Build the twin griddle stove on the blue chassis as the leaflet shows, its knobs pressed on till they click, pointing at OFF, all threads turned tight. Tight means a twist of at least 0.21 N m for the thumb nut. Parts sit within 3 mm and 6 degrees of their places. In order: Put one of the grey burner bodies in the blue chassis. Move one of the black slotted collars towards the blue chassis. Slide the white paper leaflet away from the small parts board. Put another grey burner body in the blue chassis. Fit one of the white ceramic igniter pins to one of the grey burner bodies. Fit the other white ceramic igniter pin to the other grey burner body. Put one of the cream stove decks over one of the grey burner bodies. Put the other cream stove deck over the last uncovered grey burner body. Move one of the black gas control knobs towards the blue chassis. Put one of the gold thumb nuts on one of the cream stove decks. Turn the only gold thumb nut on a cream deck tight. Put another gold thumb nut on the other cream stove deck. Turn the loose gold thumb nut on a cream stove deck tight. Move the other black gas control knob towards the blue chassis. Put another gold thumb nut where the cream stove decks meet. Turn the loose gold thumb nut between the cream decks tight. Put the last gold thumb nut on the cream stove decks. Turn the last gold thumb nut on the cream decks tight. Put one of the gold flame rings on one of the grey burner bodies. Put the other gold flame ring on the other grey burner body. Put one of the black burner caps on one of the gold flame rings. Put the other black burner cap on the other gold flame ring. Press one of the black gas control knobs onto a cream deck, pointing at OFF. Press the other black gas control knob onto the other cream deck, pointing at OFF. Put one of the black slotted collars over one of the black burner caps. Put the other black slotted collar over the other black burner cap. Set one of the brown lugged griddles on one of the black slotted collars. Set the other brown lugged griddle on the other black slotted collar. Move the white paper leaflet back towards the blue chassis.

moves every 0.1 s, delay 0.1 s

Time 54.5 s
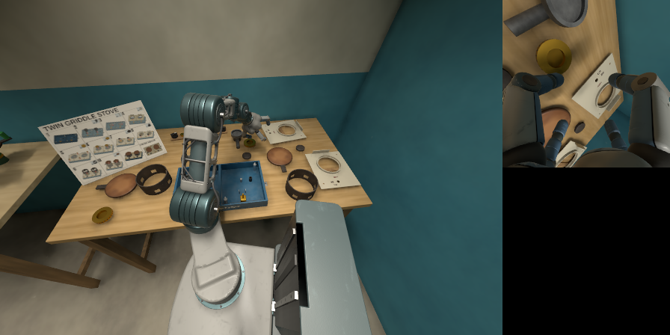C549 R510644446536577553581446523104t500439657i561500657m500561658r439500658e468560351 E417549

hold
R486502507497498501500
R472504515493495503500
R462505522488490506500
R461505524484487508500
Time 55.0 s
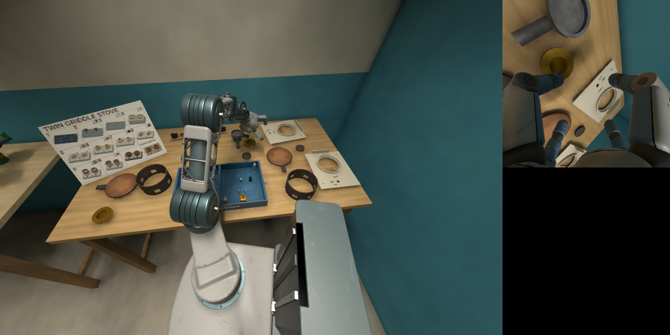C549 R502645450532581549581450531104t500439657i561500657m500561658r439500658e467563356 E417549

R463505523482484510500
R464507522483483511500
R466511521486485510500
R468515519489487509500
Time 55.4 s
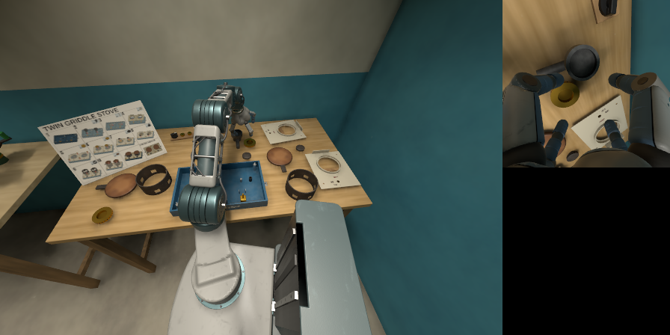C549 R486648459511594532576472558104t500439657i561500657m500561658r439500658e471577369 E417549

R476520513492491507500
R488521507496495504500
R496514503
hold
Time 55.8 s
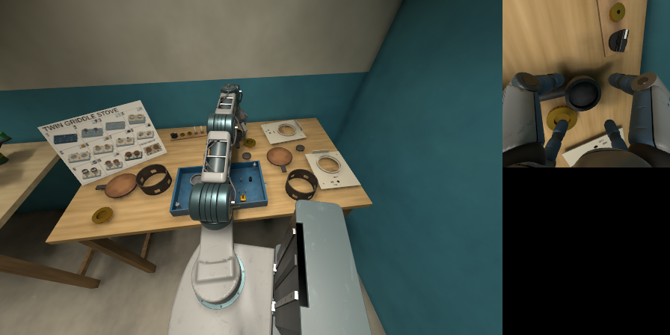C549 R477656463500597523571484569104t500439657i561500657m500561658r439500658e474591376 E417549

hold
R501500500
hold
R500504500t500511500i489500500m500490500r510500500
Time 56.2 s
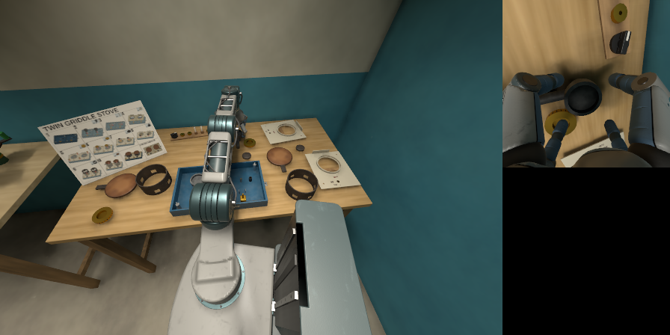C549 R477656464500597523571484569104t500439657i561500657m500561658r439500658e474591376 E417549

R500511500t500512500i488500500m500488500r512500500
R501515500t500512500i488500500m500488500r512500500
R500513500t500512500i488500500m500488500r512500500
R500508500t500512500i488500500m500488500r512500500
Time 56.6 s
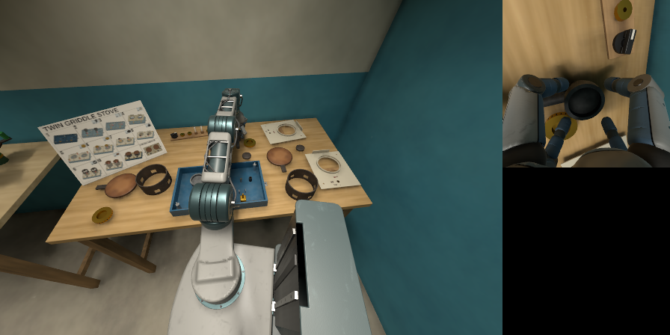C549 R477661464500597523571484569080t500451657i550500657m500550658r450500658e474592376 E417549

Rt500502499i496500499m500495499r505500499
Rt500505498i490500497m500489497r511500497
R500501500t500513495i478500493m500477492r522500492
Rt500519494i472500490m500471489r528500489
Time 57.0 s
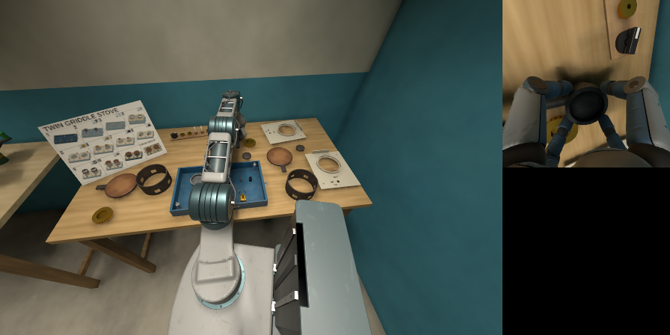C549 R477662464500597523571484569069t500456657i544500657m500544658r456500657e474592377 E417549

Rt500517495
Rr527500490
hold
hold
hold
R499499500
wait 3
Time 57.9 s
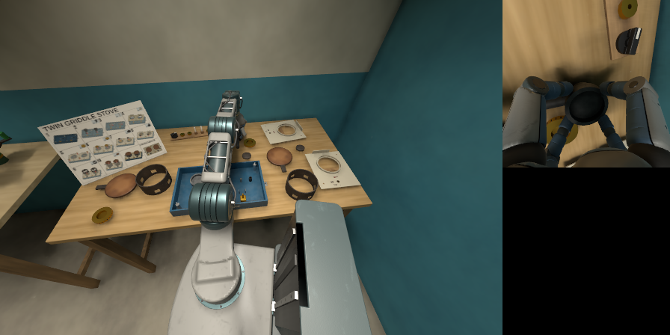C549 R476662464500597523571484569066t500458656i542500657m500543657r458500657e474592377 E417549

R500488498
R500476494
R502466481
R504465466
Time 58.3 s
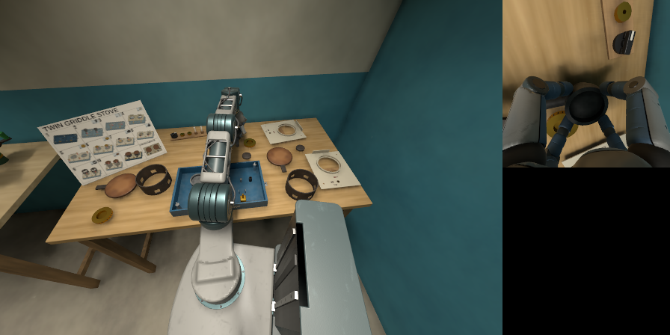C549 R476656462500597523571484569066t500458656i542500657m500543657r458500657e473589375 E417549

R506471451
R506480441
R507489436
R507494436
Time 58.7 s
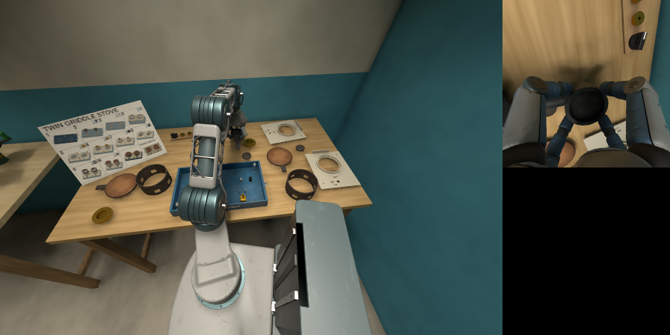C549 R479646438500597525571483569066t500458656i542500657m500543657r458500657e470560354 E417549

R507497436
R507498436
R507498436
R508498436
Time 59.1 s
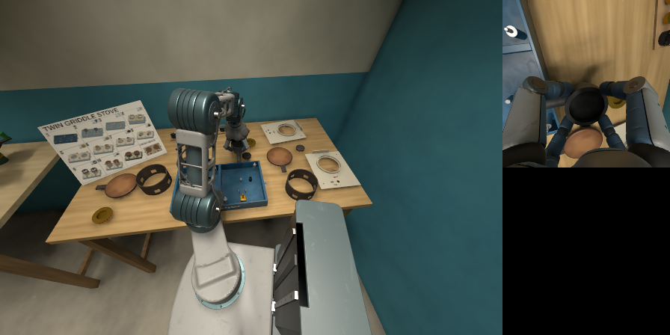C549 R483645412500597525571483568066t500458656i542500657m500543657r458500657e467549333 E417549

R507501437
R507504438
R506509446
R506514456
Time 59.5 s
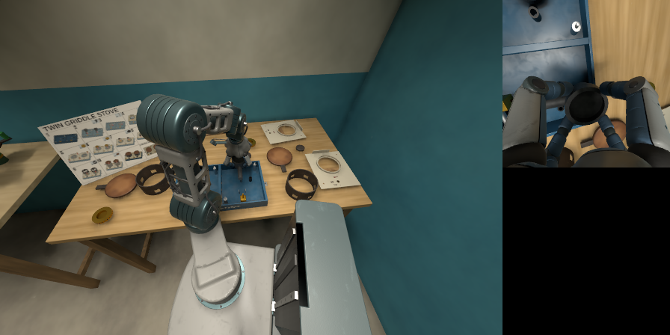C549 R485647387500597525571482568066t500458656i542500657m500543657r458500657e462545314 E417549

R504519472
R502520486i473499490r527499490e500500506
R501513495e500501509
hold
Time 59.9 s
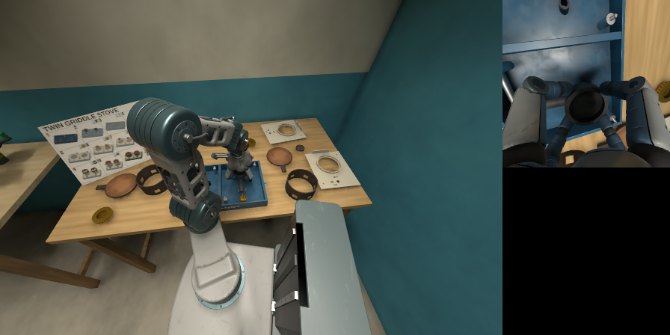C549 R486654379500597524571483569066t500458656i542500657m500543657r458500657e461545313 E417549

Ri473499490r527499490
Ri473499490r527499490
Ri473499490r527499490
R500499500499499500500i473499490r527499490
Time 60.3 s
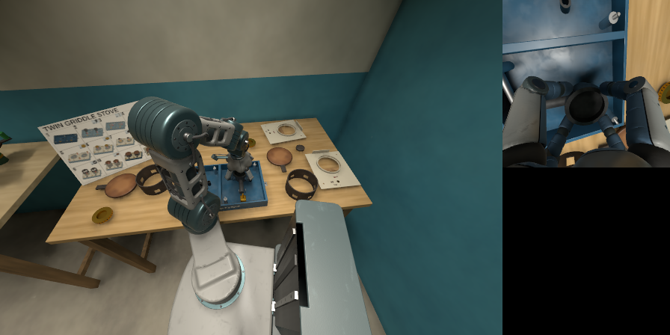C549 R487654379500597523571483569066t500458656i542500657m500543657r458500657e461545314 E417549

R501500499498498500500i473499490r527499490
R502502500498498500500i473498490r527498490
R501503500i473498490r527498490
R500504500i473498490r527498490e498501505
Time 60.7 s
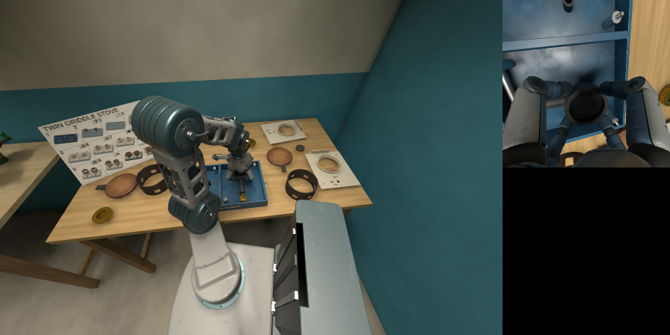C549 R487655379499598521569485571066t500458656i542500657m500543657r458500657e462545315 E417549

R500504499i473498490r527498490e497502505
R500505499i473498490r527498490e498502504
R500505500i473498490r527498490e499501504
R500504500i473498490r527498490e500501504
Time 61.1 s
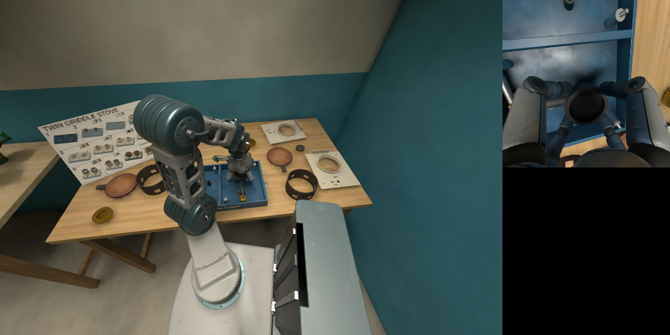C549 R487658378499598521569485571066t500458656i542500657m500543657r458500657e461546318 E417549

R499504500i473498490r527498490
R500504499i473498490m501473490r527498490
R500505499i473498490m501473490r527498490
R500504500i473498490m501473490r527498490
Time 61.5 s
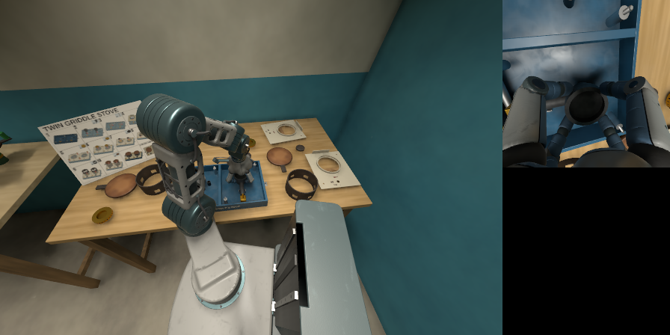C549 R487660378499598521569485571066t500458656i542500657m500543657r458500657e462546319 E417549

R500504500i473498490m501473490r527498490
R501503500i473498490m501473490r527498490
Ri473498490m501473490r527498490
R500499500i473498490m501473490r527498490
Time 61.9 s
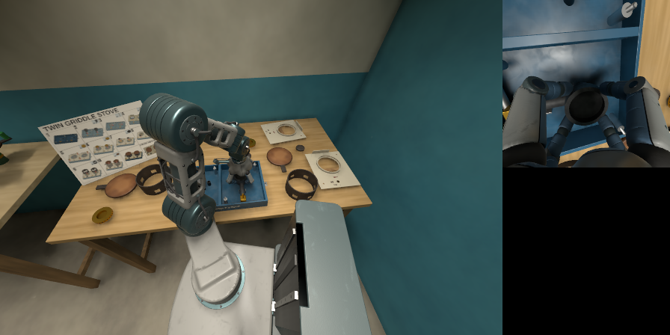C549 R487661379499598522569485571066t500458656i542500656m500542657r458500657e463546320 E417549

Ri473498490m501473490r527498490
Ri473498490m501473490r527498490
Ri473498490m501473490r527498490
Ri473498490m501473490r527498490
Ri473498490m501473490r527498490
R499500500t500509498i485499496m500485496r515499496
R499499500500499500500t500501500i499500500m500499500r501500500
Rt500498500i502500500m500502500r498500500
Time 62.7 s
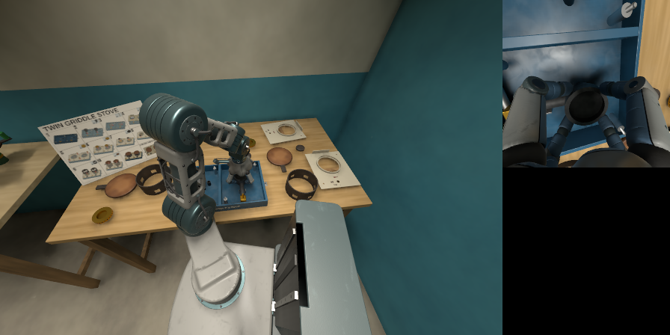C549 R487661379499598521569485571067t500457656i543500657m500543657r457500657e462546320 E417549

R500498500t500496500i504500500m500504500r496500500
R500497500t500493500i507500500m500507500r493500500
R500493500t500492500i508500500m500507500r492500500
R500488499t500495500i506500500r495500500
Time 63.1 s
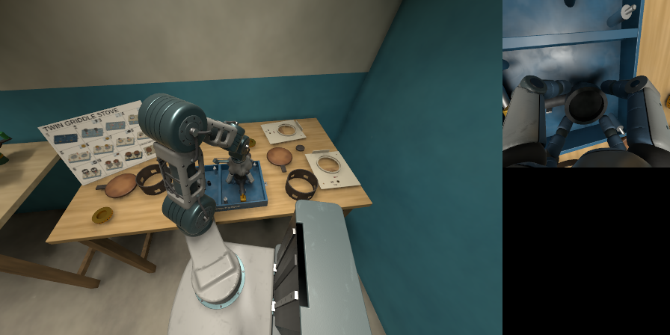C549 R487660379499598521569485571078t500452656i548500657m500548657r452500657e462546319 E417549

R500482499t500498501i503500501
R500482500
R500490500
hold
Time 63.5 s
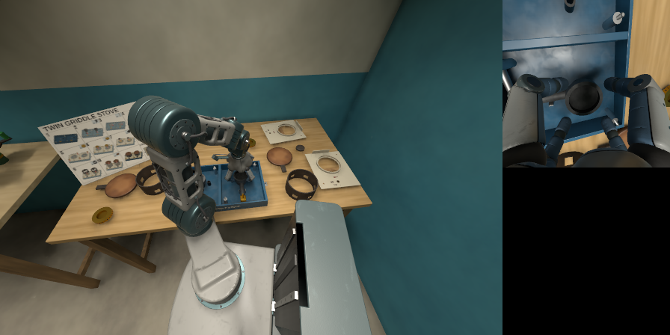C549 R487653379499598522569485571085t500448657i552500658m500552657r448500657e459545315 E417549

R500500500
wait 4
R501501500
hold
hold
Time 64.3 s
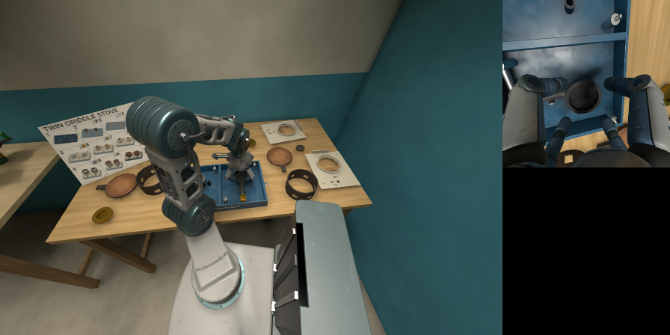C549 R487653379499598521569485571085t500448657i552500658m500552657r448500657e460545315 E417549

hold
R494491507501498500500t500505500i495500500m500496500r504500500
R488484517502496499500t500512500i488500500m500488500r512500500
R477484530503492498500t500512500i488500500
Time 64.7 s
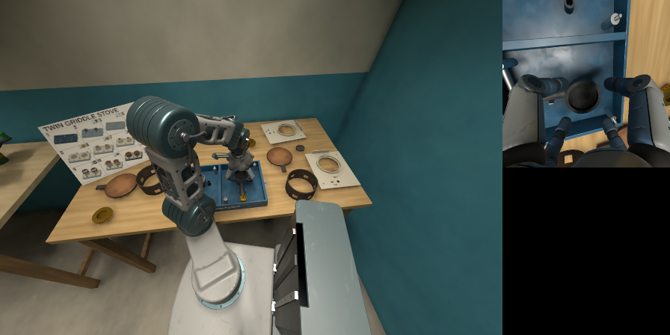C549 R486652379499598522568485572083t500449657i552500658m500551657r449500657e459545315 E417549

R468488540504488498500t500512500i487500500m500489500r512500500
R462492548506484497500t500512500i487500499m500489500r512500500
R460494550507481496500t500511500i488500500m500489500r511500500
R459496551509477494500t500505500i494500500m500490500r504500500
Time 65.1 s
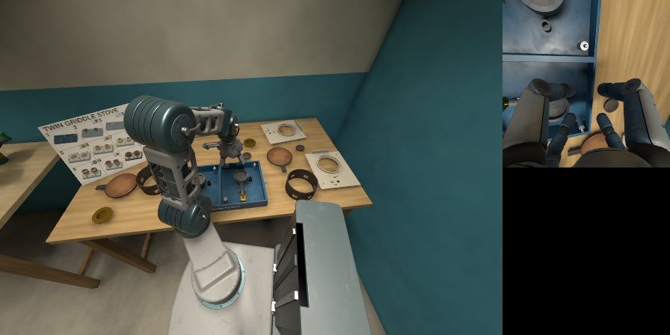C549 R474647395498596527555478581054t500465658i536500658m500538657r463500657e457546319 E417549

R459497552511474492500t500503500i496500500m500496500r505500500
R459498551512471490500t500502499i497500499r502500499
R460498550513469489500t500507497i490500496m500493497r509500497
R461498550514468487500t500502499i497500499m500497499r502500499
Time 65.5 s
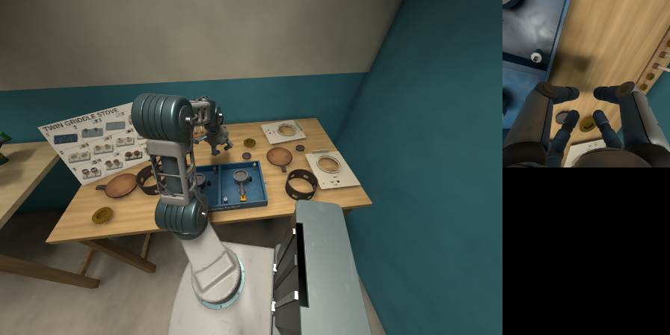C549 R455645419496591540514461591039t500472657i528500657m500530657r470500657e453550332 E417549

R462498549515468486500t500504498i492500497m500492497r507500497
R461498550515470484500t500506498i489500496m500488496r511500496
R461497551515472483500t500507498m500489496
R460498552513475484500t500494502i508500503m500507503r494500503
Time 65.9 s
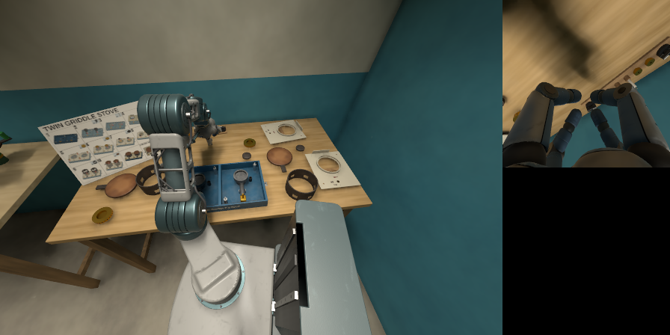C549 R440644438493584553471447580026t500477655i520500654m500522654r478500654e449555340 E417549

R460498552512478485500t500492504r490500505
R461499552511481486500
R461501551510485488500
R464505547508489491500t500499500i502500501
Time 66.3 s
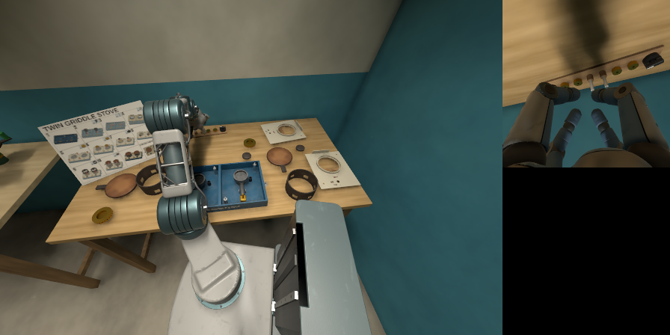C549 R421643462491575565434447553037t500472658i527500657m500528657r473500657e439569356 E417549

R470509540506491493500
R481514527504494495500
R491517516503497497500
R497512507
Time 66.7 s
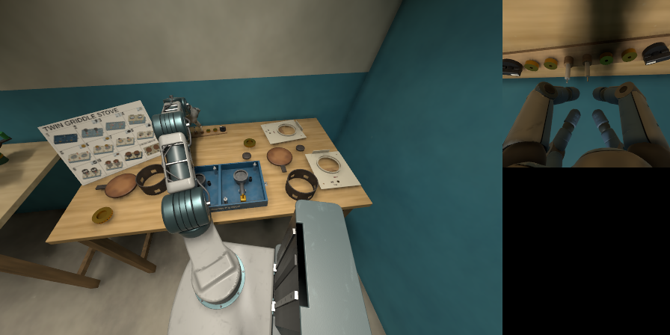C549 R409648476491572569424450542038t500472658i528500657m500528657r472500658e435584365 E417549

hold
hold
hold
hold
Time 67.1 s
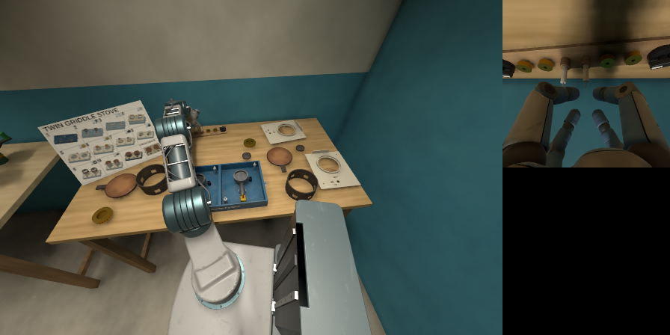C549 R409650477491571570424450541038t500471658i528500658m500528657r472500658e434585365 E417549

R501509500
R501517501
R501518501
R500511500501500500500
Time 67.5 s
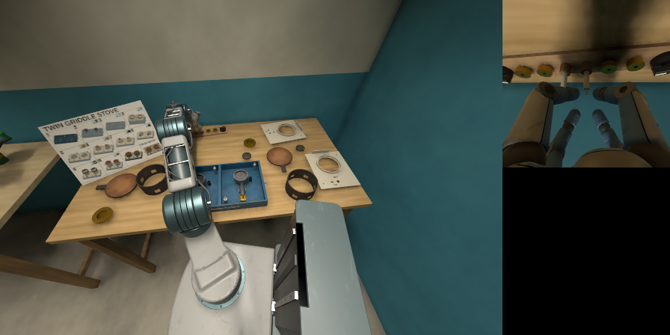C549 R409654478491571570424450541038t500471658i528500658m500528657r472500658e434587366 E417549

R500505499
hold
hold
hold
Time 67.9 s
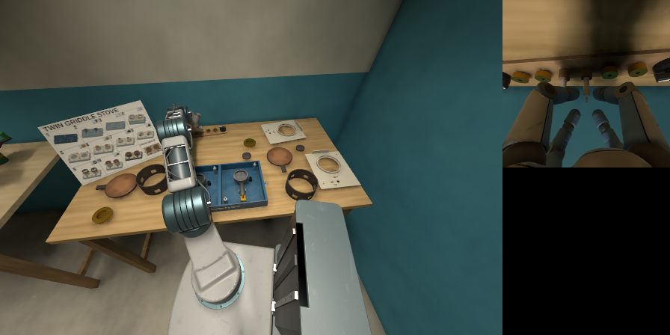C549 R409656478491571570424450540038t500471658i528500658m500528657r472500658e434588366 E417549

hold
R500502497t500512500i488500500m500489500r512500500
R500504495499500499500
R500503496t500513500i487500500m500488500r513500500
R500501498t500506500i494500500m500495500r506500500
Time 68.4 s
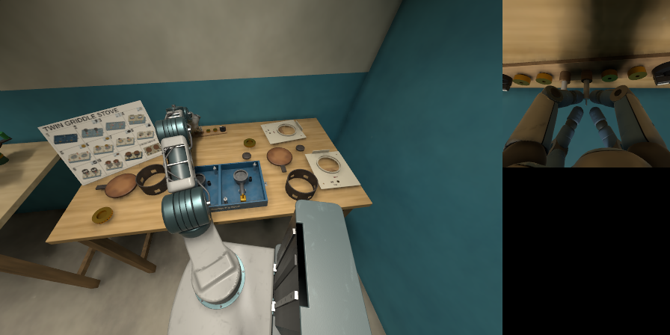C549 R409658476491571570423451541017t500482658i519500658m500519657r483500658e434587366 E417549

Rt500500499i500500499m500495500r505500499
Rt500504498i495500498m500499499r502500499
Rt500507497i490500496m500495497r506500497
Rt500510496i486500494m500491495r509500495
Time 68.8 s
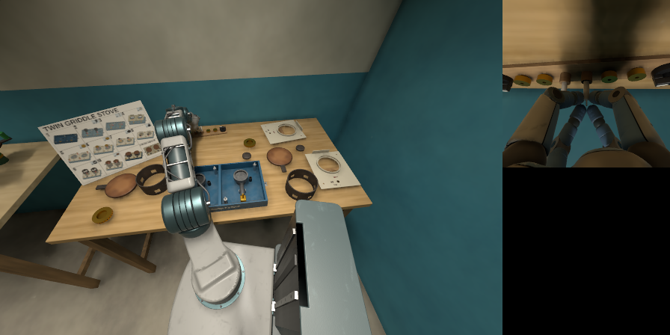C549 R409658476491571570423451541012t500484658i518500658m500514656r488500657e434587366 E417549

Rt500510495i484500492m500490495r511500494
R500493500
R501481499i485500493r507500496
R504473489499498499500
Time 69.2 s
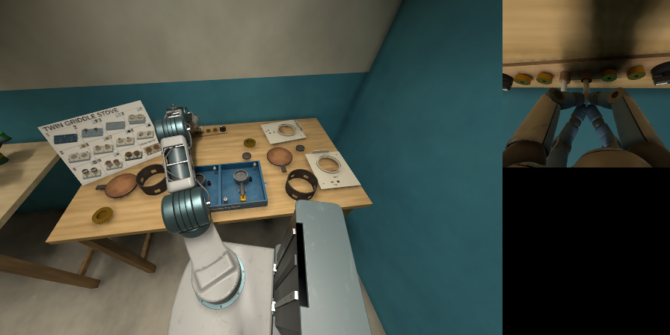C549 R409654476491571570423451541008t500485658i517500658m500511655r491500655e434585365 E417549

R510472473497494498500
R516476457495489497500
R521481447493486496500
R522486442492482495500
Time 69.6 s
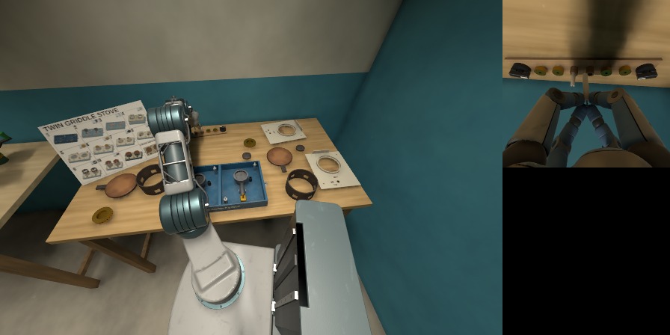C549 R415644460485575564416456533007t500485657i517500658m500511655r491500655e440567354 E417549

R522489442491478495500
R522492444491475496500
R521493448492473497500
R519494452493472498500
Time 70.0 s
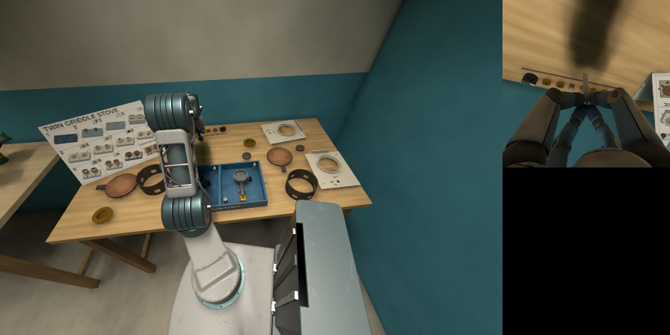C549 R423641437472583549407464507007t500485657i517500658m500511655r491500655e452554342 E417549

R517494456493472500500
R518494458494472501500
R518494458496471503500
R518494456498471505500
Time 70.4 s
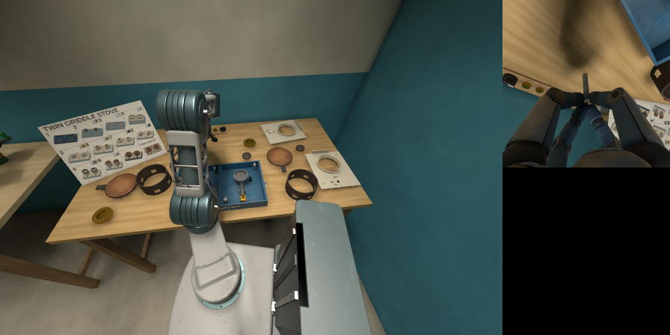C549 R429638421458585531410464477007t500485657i517500658m500511655r491500655e461551338 E417549

R518494455499472506500
R519494451500473507500
R521495447500473508500
R523499444501475509500
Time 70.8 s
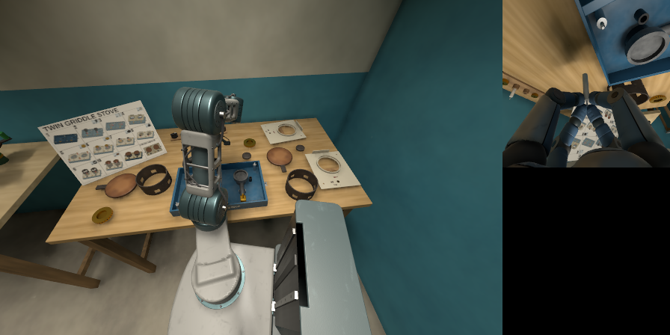C549 R437636401443581512428457445007t500485657i517500658m500511655r491500655e472549336 E417549

R523507443502478509500
R519517449502482508500
R514528461501487506500
R509533476500491505500
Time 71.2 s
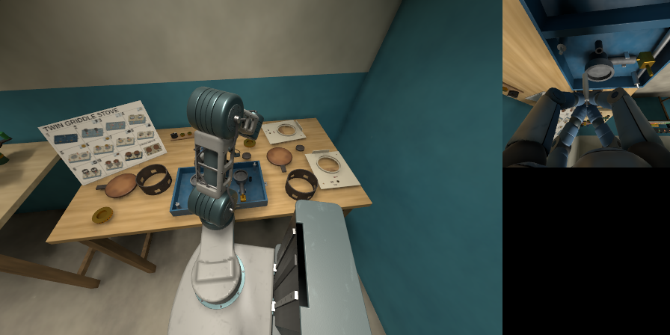C549 R445640379433574497452453426007t500485657i517500658m500511655r491500655e481548332 E417549

R505530488500494503500t500508497i484501492
R502521496
R500510499
hold
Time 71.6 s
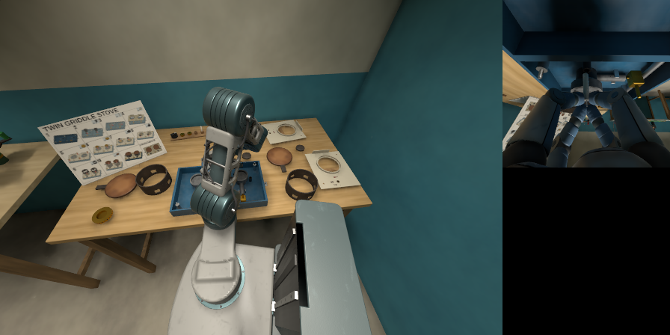C549 R447651374430571492459451423008t500485658i517500658m500511655r491500655e487551339 E417549

hold
hold
R498500500498501496500
R496501500496501492500
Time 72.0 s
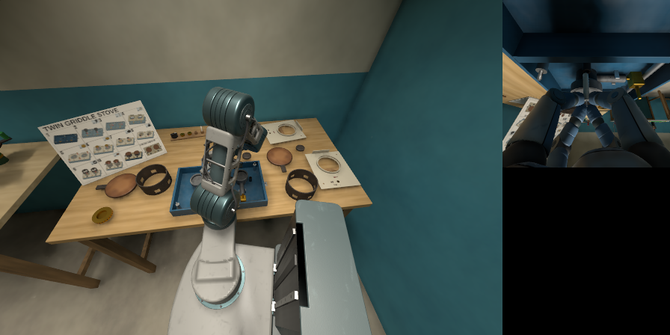C549 R447651374431572492458451423008t500485658i517500658m500511655r491500655e487551339 E417549

R495502500497501494500
R498505500
R501506500
R501505500
